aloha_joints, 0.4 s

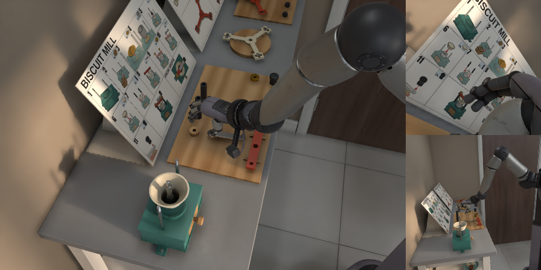R joints 142 22 -43 120 21 37 7, 353 -547 152, 14 -34 -93, 32 -88 36, 38, tips 12 14 104, 20 65 106, 5 65 105, -8 34 55. Torso joints 846. Base. Camera 668 -31 893, -32 -52 -79, -85 53 -1
[2.470, 0.376, -0.751, 2.090, 0.373, 0.639, 0.117, 0.47, 0.012, 0.014, 0.104, 0.020, 0.065, 0.106, 0.005, 0.065, 0.105, -0.008, 0.034, 0.055, 0.846, 0.000, 0.000, 0.000]

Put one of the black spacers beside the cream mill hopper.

[2.577, 0.720, -0.938, 1.804, 0.025, 0.502, 0.116, 0.48, 0.013, 0.013, 0.105, 0.020, 0.065, 0.106, 0.005, 0.065, 0.105, -0.008, 0.034, 0.055, 0.846, 0.000, 0.000, 0.000]
